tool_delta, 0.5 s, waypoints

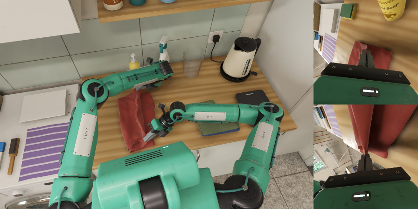R -63 928 436, -67 68 -30, 62 73 27, 3. L -112 898 716, -64 76 9, 75 59 31, 3. Base. Camera 1871, -1 83 56, 100 2 0

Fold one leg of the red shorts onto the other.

R499530498496500500497 L496561504491505497497 B500500500
